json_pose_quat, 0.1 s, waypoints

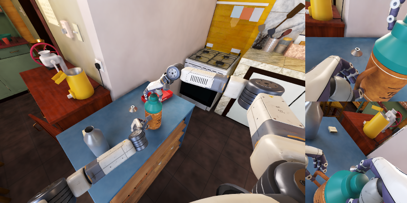R 618 -225 998, 0 0 -100, 65 76 0, 55, tips 12 13 124, 24 82 125, 7 84 125, -10 41 57, -22 42 52. L 562 -151 863, 33 -63 -71, -88 -47 0, 17, tips 15 -31 124, 21 -63 125, 4 -63 125, -12 -64 122, -28 -66 109. Base. Head -21 43. Camera 126 -30 1470, 69 -26 -68, -36 -93 0
{"right": {"position": [0.618, -0.225, 0.998], "rotation": [0.000, 0.343, 0.939, 0.000], "gripper": 0.055, "thumb": [0.012, 0.013, 0.124], "index": [0.024, 0.082, 0.125], "middle": [0.007, 0.084, 0.125], "ring": [-0.010, 0.041, 0.057], "little": [-0.022, 0.042, 0.052]}, "left": {"position": [0.562, -0.151, 0.863], "rotation": [0.197, 0.791, -0.476, 0.329], "gripper": 0.017, "thumb": [0.015, -0.031, 0.124], "index": [0.021, -0.063, 0.125], "middle": [0.004, -0.063, 0.125], "ring": [-0.012, -0.064, 0.122], "little": [-0.028, -0.066, 0.109]}, "base": [0.000, 0.000, 0.000], "head": [-0.368, 0.747]}

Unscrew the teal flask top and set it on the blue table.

{"right": {"position": [0.618, -0.227, 0.992], "rotation": [-0.001, 0.142, 0.990, 0.000], "gripper": 0.041, "thumb": [0.016, 0.054, 0.112], "index": [0.022, 0.059, 0.122], "middle": [0.006, 0.061, 0.119], "ring": [-0.010, 0.043, 0.056], "little": [-0.022, 0.042, 0.051]}, "left": {"position": [0.563, -0.151, 0.863], "rotation": [0.196, 0.791, -0.477, 0.329], "gripper": 0.014, "thumb": [0.014, -0.033, 0.124], "little": [-0.028, -0.067, 0.109]}, "head": [-0.353, 0.747]}
